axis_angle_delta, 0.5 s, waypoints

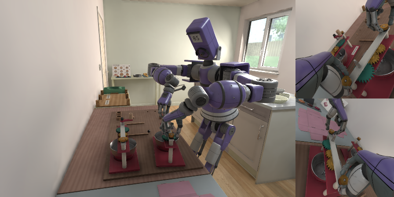R 443 89 179, 0 0 -100, 86 51 0, 25, tips 14 26 124, 25 66 125, 5 67 126, -10 42 56. L 533 303 178, -1 1 -100, -68 73 1, 27, tips 15 -26 125, 24 -68 125, 6 -67 125, -10 -42 56. Base. Camera 913 870 542, -40 -88 -28, -91 41 0

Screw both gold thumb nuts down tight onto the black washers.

right position: 0.2 -0.2 0.0; rotation: 0.00 0.01 1.00 48.1; gripper: 2.9; thumb: 0.1 -0.1 0.0; index: -0.1 0.2 0.0; middle: 0.1 0.2 -0.1; ring: 0.0 -0.2 0.9
left position: -0.1 -0.1 0.0; rotation: 0.00 -0.01 1.00 48.1; gripper: 2.8; thumb: 0.0 0.1 0.0; index: 0.0 -0.1 0.0; middle: 0.0 -0.1 0.0; ring: 0.0 0.2 0.9
base: 0.0 0.0 0.0
